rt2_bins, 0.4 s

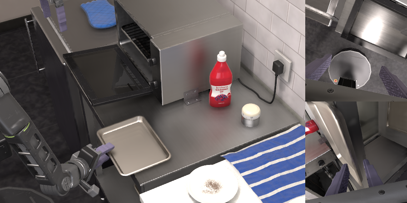R 369 -419 883, 82 40 -41, -48 9 -87, 34. L 462 18 1123, 0 0 -100, 0 -100 0, 110. Camera -117 -1441 2030, 42 64 -65, 81 -59 -5

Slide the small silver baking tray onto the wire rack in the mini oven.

0 132 126 126 126 77 156 177 128 128 128 128 128 128 0
